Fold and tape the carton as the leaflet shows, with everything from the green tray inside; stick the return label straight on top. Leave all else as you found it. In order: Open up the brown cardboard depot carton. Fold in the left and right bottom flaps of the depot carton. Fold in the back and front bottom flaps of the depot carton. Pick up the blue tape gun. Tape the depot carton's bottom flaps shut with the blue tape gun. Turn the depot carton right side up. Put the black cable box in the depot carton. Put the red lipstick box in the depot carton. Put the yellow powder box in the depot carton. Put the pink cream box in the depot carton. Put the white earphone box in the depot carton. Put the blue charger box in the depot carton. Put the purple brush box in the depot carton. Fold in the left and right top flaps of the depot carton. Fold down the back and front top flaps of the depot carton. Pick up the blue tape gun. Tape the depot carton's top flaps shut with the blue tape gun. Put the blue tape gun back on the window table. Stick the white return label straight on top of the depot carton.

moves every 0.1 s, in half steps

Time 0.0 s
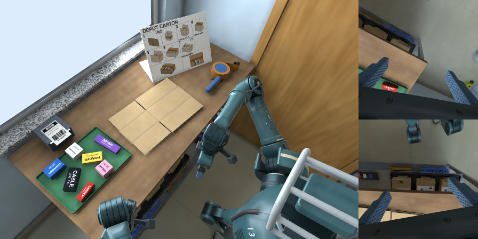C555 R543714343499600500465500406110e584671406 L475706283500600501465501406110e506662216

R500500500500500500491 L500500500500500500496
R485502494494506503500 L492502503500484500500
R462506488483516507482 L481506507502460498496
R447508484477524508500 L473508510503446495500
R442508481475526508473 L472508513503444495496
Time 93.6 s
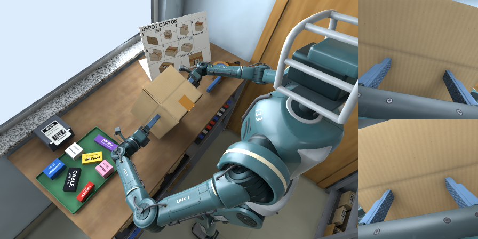C555 R517718434444500417466591523100e618700456 L492720396557501582534409477101e496691291

R489498481535492545500 L506496513530506550500
R489506481537490543500 L508506513528506550500
R491514483539490541500 L510516513524508551500
R491522483541490540500 L510524513522508553500
R491530483541492540500 L510532513522506553500
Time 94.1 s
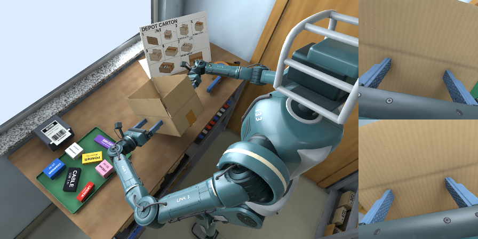C555 R517722434448508415433557547100e615700455 L491722396561508579568443453101e496693294

R491540483541492540500 L510544513522504553500
R493550483540492538500 L510552515522502551500
R493552481538494537500 L510554515520502550500
R493550481535496533500 L510550515517500546500
R493544481526496524500 L510544515513498532500
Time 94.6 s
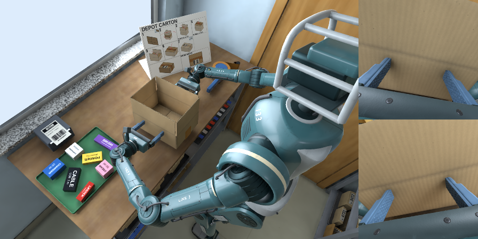C555 R517735435445521419419510557101e615703452 L491736396558520579582490443102e499697295

R493534481515496516500 L510536515507498521500
R493520481507496509500 L511520517504498512500
hold
hold
hold
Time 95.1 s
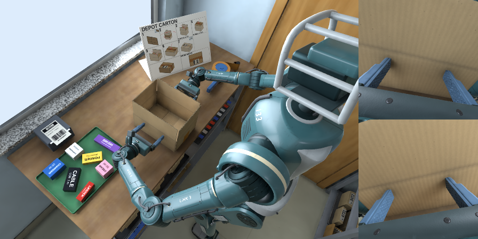C555 R517739435444522420418500557101e614705451 L491741395555523580582500443102e500699295

R503498495 L500494500
R514488510 L490484485
R518456524e524478527 L482454476e485472466
R516420528 L482420474e479456455
R516398524 L484398476
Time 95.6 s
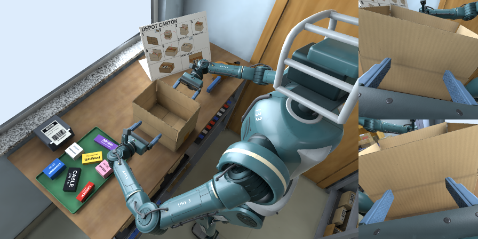C555 R520727439445522419417500556100e619700456 L487728391555523581583500444101e498693289

R513392520500500500497 L486392478
R511400519500504498500 L484398474496494499500
R509412517501508494494 L481410469491486497500
R508440515502516490500 L477434455483470497500
R504468514502522486493 L473456443473456496500
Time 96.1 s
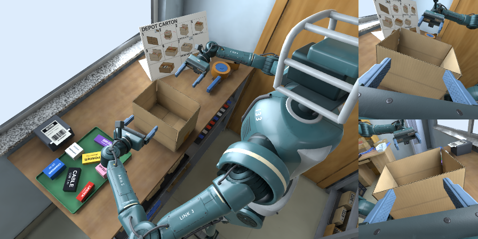C555 R523705443441526424422503562092e629691463 L483705383544529585589495455101e496678272

R504484512501526482500 L471470434469450495500
R504492512503530481494 L469476430467446493500
R506494511505530481500 L469480428465444493500
R506494511505528481493 L469480430467446495503
R504492512503528481500 L471480430469448493500
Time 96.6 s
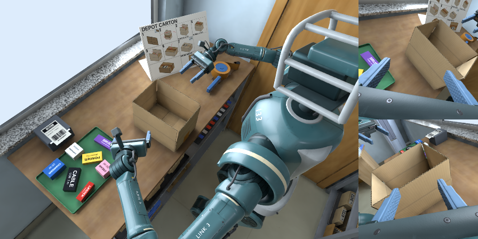C555 R525702446428541445445514582072e639683467 L474697362498557582598485514104e505655251

R506494511503528481493 L471480430469448493500
R506494511503528481500 L470478426467446495500
R506492513503528479493 L470478422465444493500
R508492513503530479500 L469478418465442493500
R508494513503532479490 L470476414467444493503
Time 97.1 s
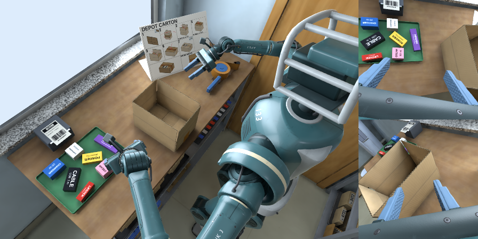C555 R527700449425557467473519594054e644673470 L466691340466580549576492565104e513646244

R512500514504536475500 L471476403470452490500
R515506516504540471487 L471480393474460488500
R515512518505546469500 L469484381479470485500e535480480
R517518520507552467485 L468486373485478482500e545482475
R521520521507554465500 L468486369489482479500e541480479
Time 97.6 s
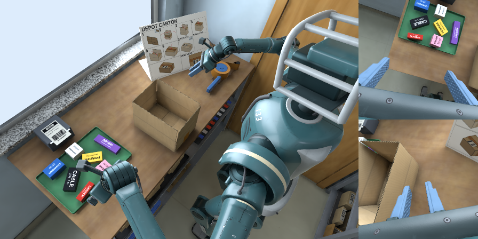C555 R531703454438578500520516597024e640669472 L458685308466592521551499586107e522641239

R523520519507554465484 L468486369489482479503e530480487
R525520516507554465500 L468486371487482482500e519486493
R526518514505554465500 L468486371487482482500e510492496
R518512511504538475500 L480490408492488487500e502496500
R507506505502516488500 L492496465
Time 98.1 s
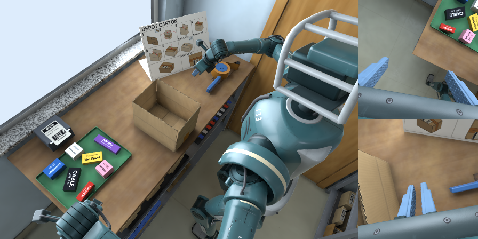C555 R536707458467591525560500580012e625670472 L451682277479597510539499592110e528638236

L499500496498498498500
hold
L498500502500500500500
L500500500
B499501499
